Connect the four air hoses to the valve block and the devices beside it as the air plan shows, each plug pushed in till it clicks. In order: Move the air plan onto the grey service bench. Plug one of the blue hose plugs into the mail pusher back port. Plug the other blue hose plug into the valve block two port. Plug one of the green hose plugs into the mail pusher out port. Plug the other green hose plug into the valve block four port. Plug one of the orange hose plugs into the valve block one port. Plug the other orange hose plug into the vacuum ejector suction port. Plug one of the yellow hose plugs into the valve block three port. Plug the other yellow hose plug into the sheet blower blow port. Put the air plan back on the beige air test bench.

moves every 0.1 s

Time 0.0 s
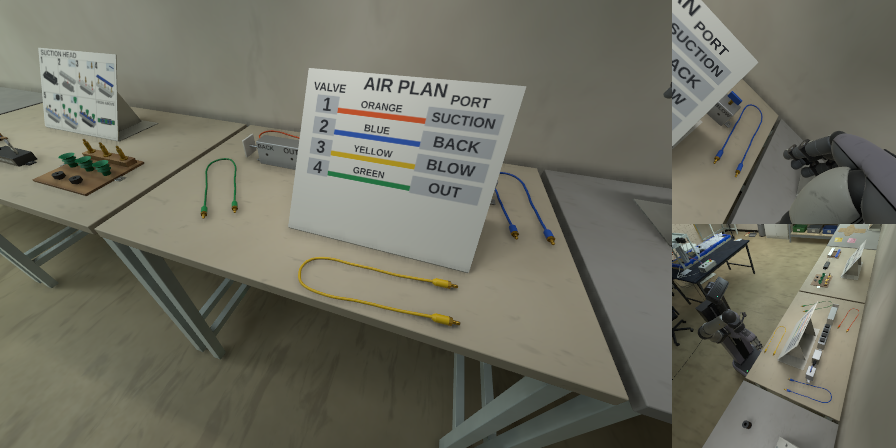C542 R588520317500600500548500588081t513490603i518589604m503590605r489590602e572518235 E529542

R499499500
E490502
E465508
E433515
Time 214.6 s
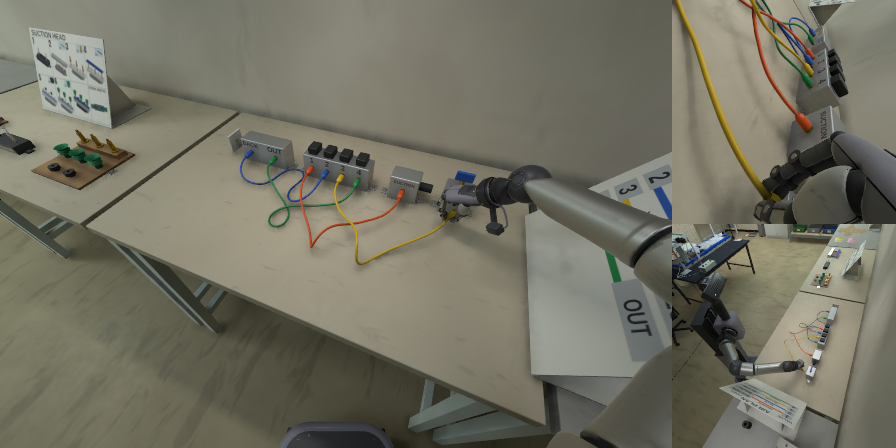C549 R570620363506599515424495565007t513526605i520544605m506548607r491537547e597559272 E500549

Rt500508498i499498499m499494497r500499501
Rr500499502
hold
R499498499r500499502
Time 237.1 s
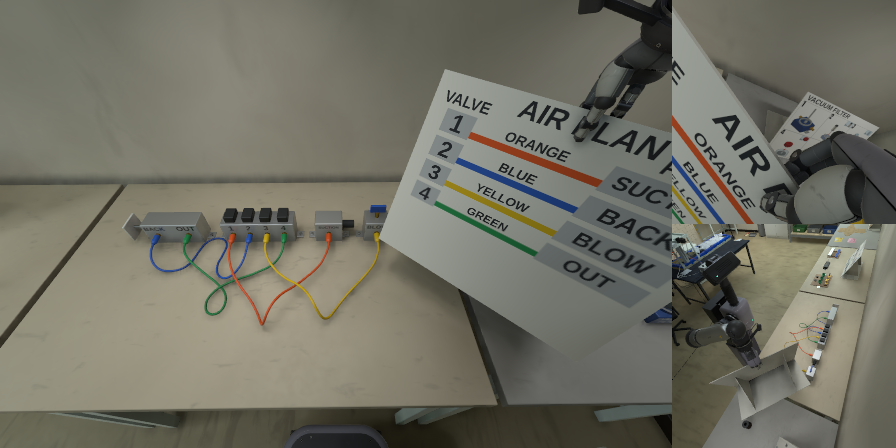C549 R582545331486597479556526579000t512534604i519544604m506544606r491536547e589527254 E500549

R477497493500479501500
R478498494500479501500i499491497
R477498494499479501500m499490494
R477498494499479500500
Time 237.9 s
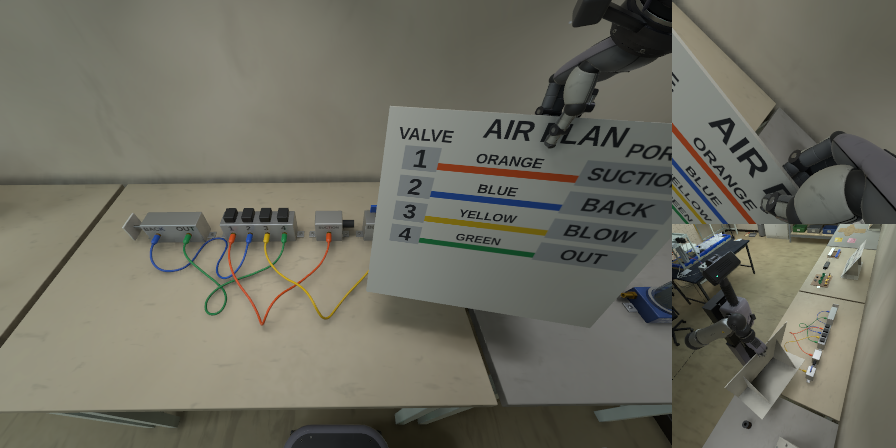C549 R568544327497597474511526596000t512534604i519544605m505543606r491536547e591529254 E500549

R479498494500481500500m499491495
R481498495500483500500
R482498495499485500500
R478499494499488500500
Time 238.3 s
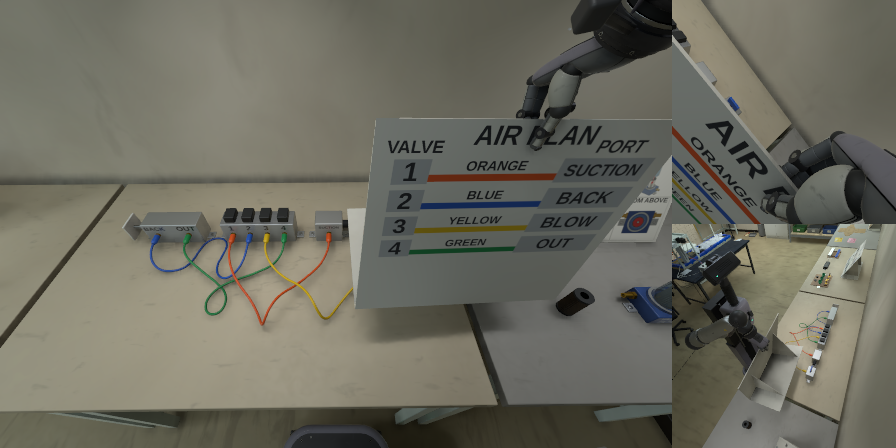C549 R563544326502597474494526596000t512534604i519544605m505544606r491536547e591529254 E500549

R471499492499492500500t501520491i498492496m500489494e497499504
R461499491500495500500e496500507
R454499491e494498509
R450500492m498491495
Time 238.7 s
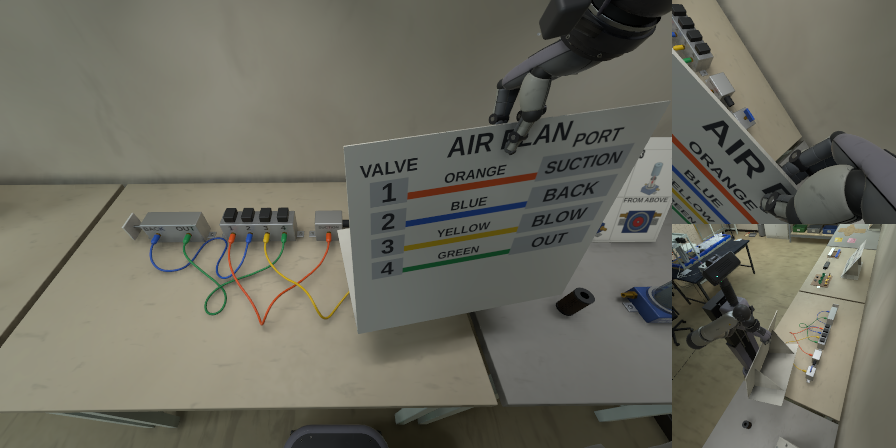C549 R552544323505596474485527595000t512533604i519544605m507544606r491536547e590529256 E500549

R448501493
R447502494
R447502495
R447503497
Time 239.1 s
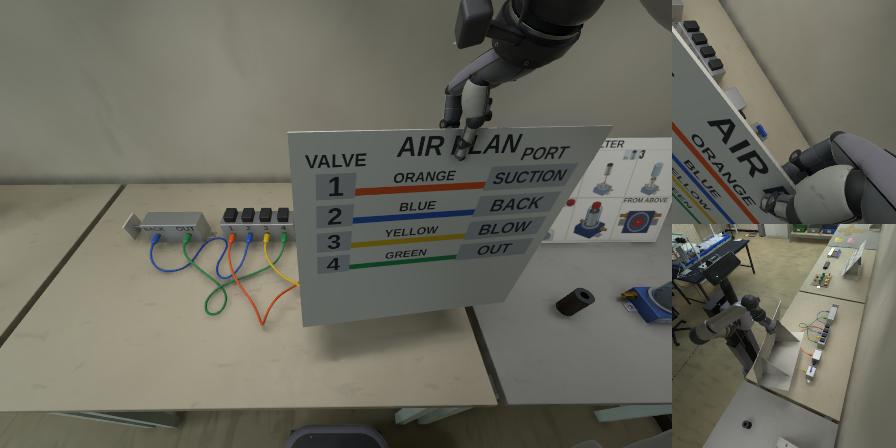C549 R536545321505596474484527595000t512533604i519544604m508544606r491536547e584524259 E500549

R447503499e475486513
R447504501e473487515
R447505502e471488516
R448505502e469488515
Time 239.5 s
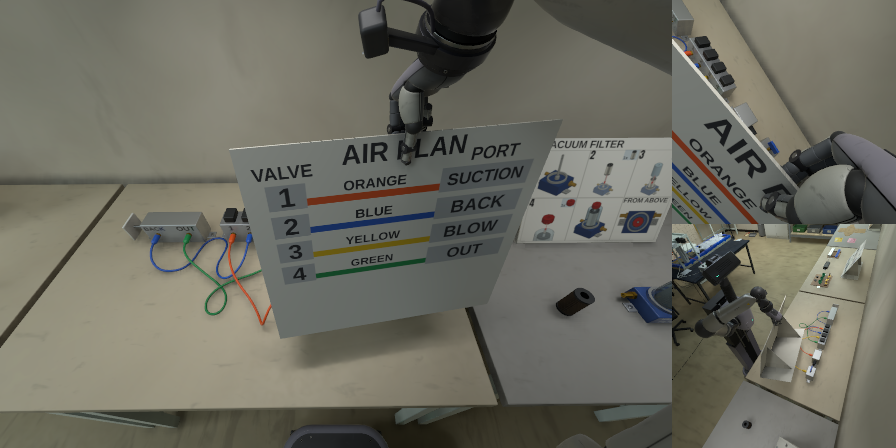C549 R519547322505596474485527595000t512534604i519544604m508544606r491536547e575519263 E500549

R448505502t501521491i499493497m497490495
R447505503
R447505504
R447507505
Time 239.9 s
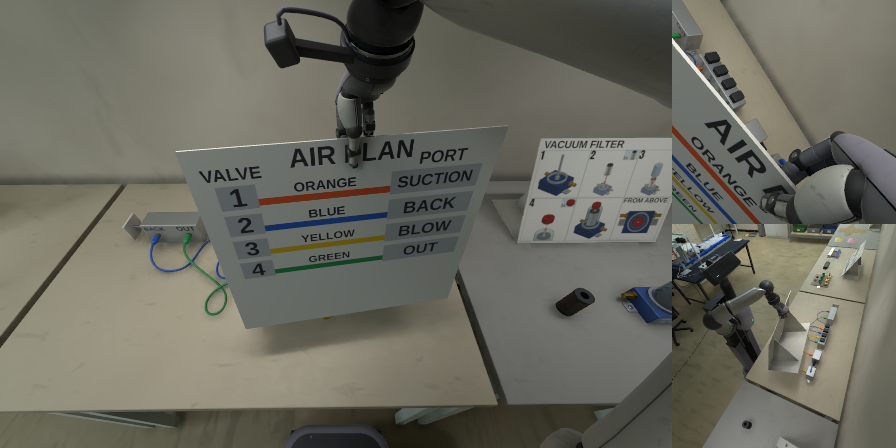C549 R503549323505596473485527595000t513534604i520544605m508544606r491536547e564516268 E500549

R448507507e461497517
R449508509t502521491m497489494
R450509511
R453509512
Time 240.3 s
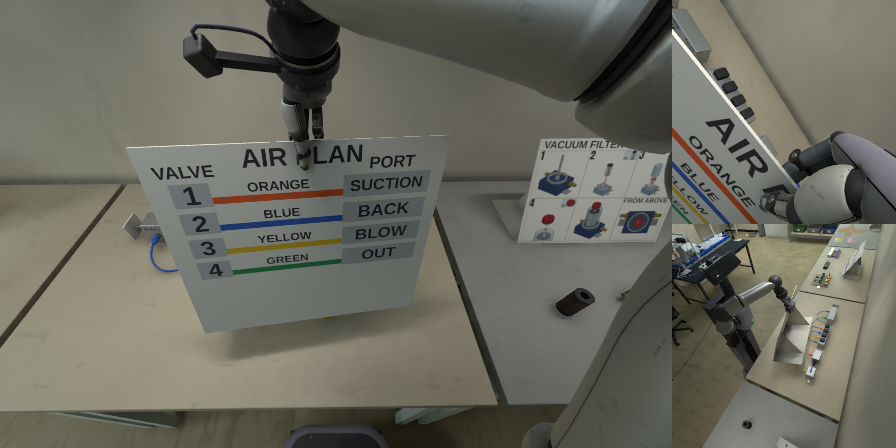C549 R487552325505596473485527595000t513534605i520544605m508544606r491536547e551515273 E500549

R456509513
R464508511
R472506509
R483503505
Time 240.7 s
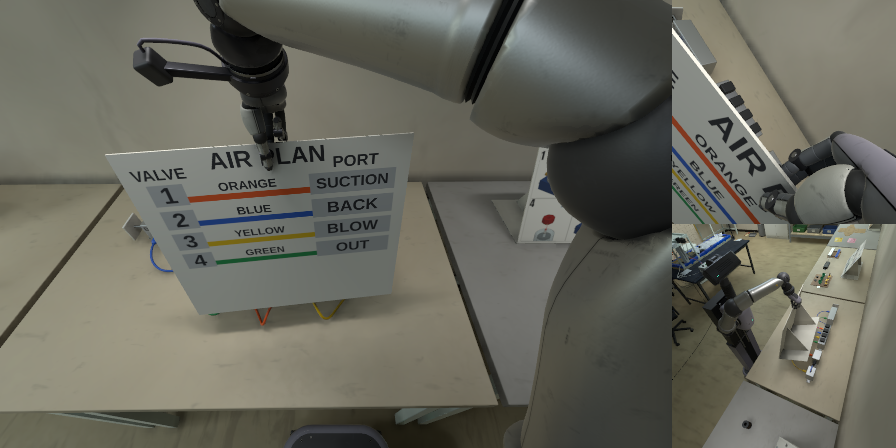C549 R476555329505596473485527595000t513534605i520545605m507544606r491536547e539517277 E500549

hold
R498499500
Rt502521490m497488493
hold
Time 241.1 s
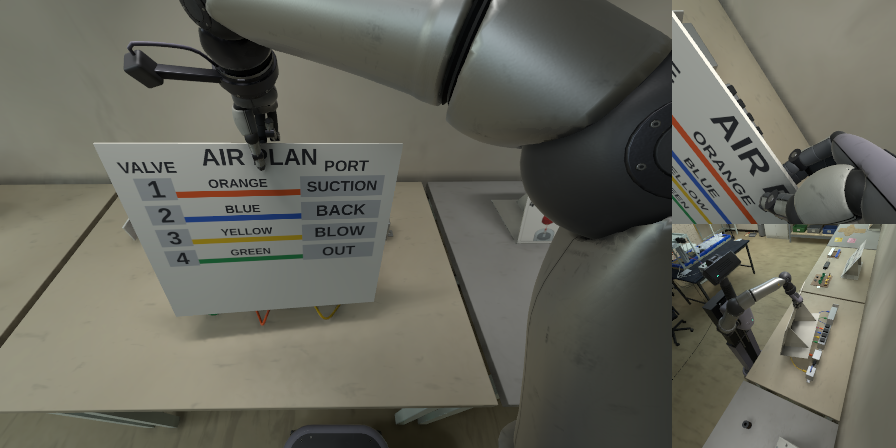C549 R473555330505596473484527595000t513534605i520544605m507544606r491536547e537517278 E500549

hold
Rm501490495
R499499499
R500504501500502500500
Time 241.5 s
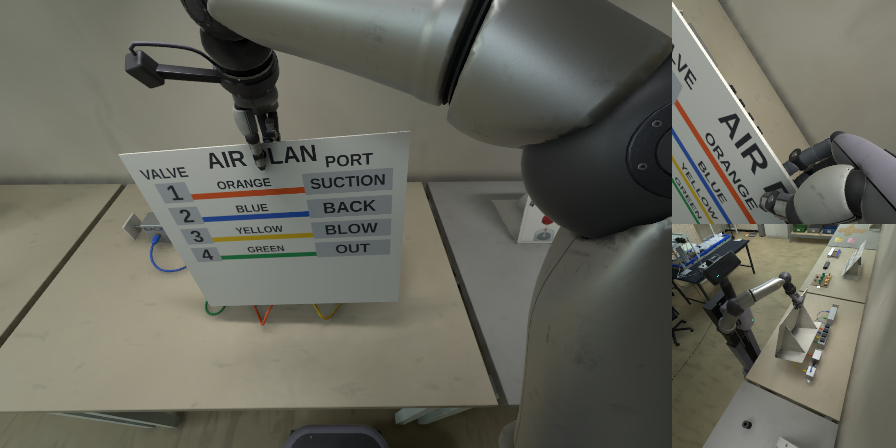C549 R473555330505596474484527595000t513534604i520545605m502542605r491536547e537517278 E500549

R501510504500503500500
R502515507500504500500
R503518508499505500500t501520491i498490496
R503519508499505500500
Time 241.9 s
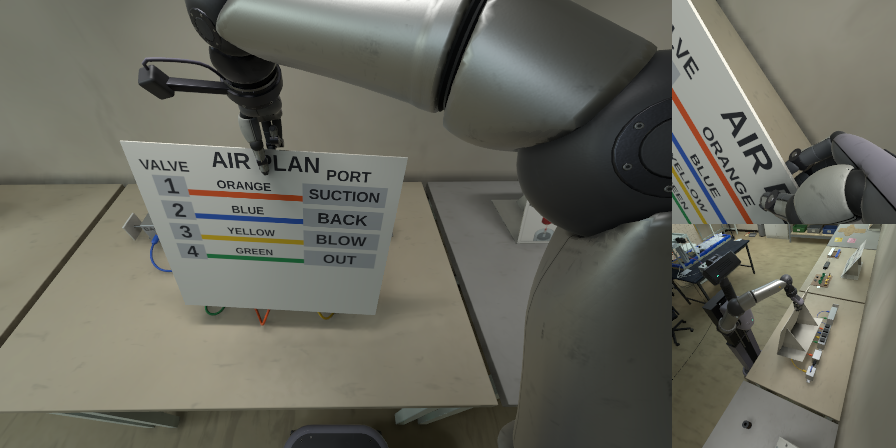C549 R473560332503596473488527596000t513534604i520545605m503543606r491536547e537518279 E500549

R503520506499505500500
R502520504500504500500
R501521503
R500521501
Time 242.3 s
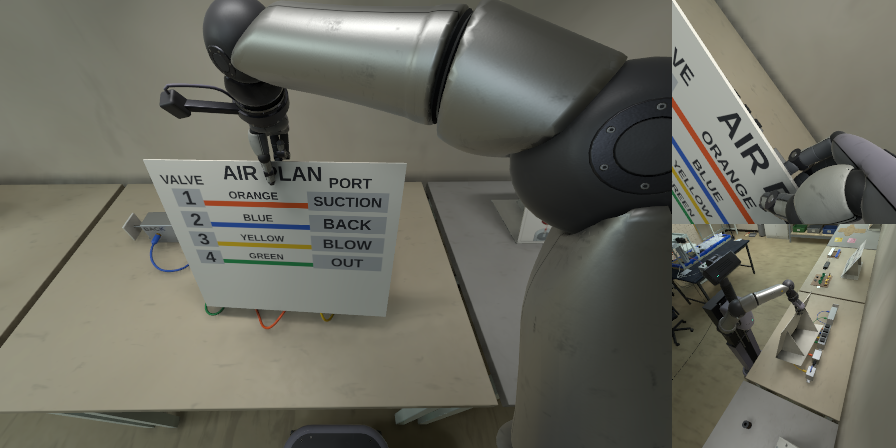C549 R474567334502596472493528596000t513534604i520545605m503543606r491536547e537519280 E500549

R500521500t500520491
R500520500
R500518500
R500514503499500500500
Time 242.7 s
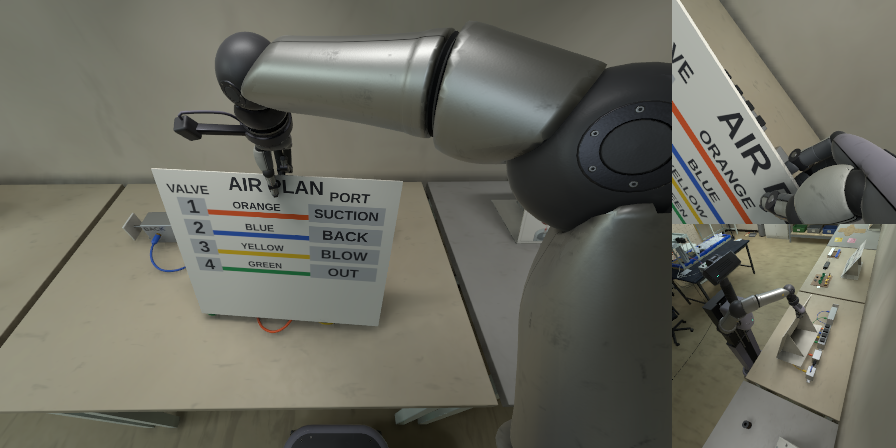C549 R474574335502596472493528596000t513534604i520545605m503543606r491536547e537520281 E500549

R500510507
R500507512498500500500
R499505515498500500500
R499504515497500500500
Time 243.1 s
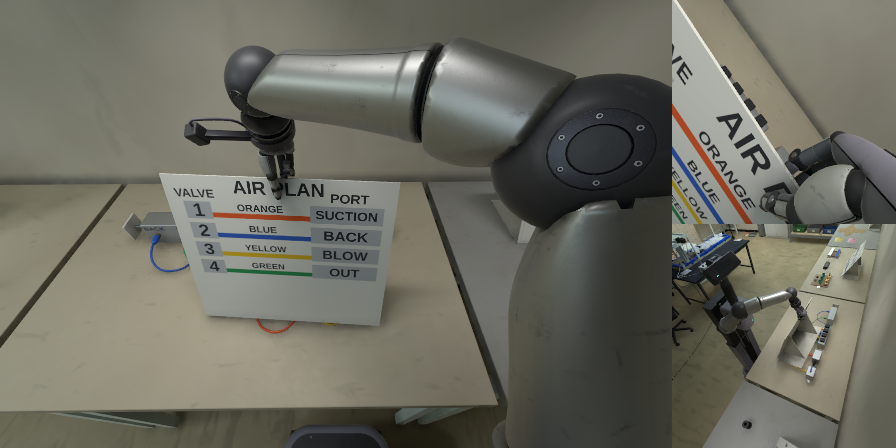C549 R474577337502596471493529595000t513534604i520545605m503543606r491536547e536522283 E500549

R499503514
hold
R499503505t500521490
R499503503
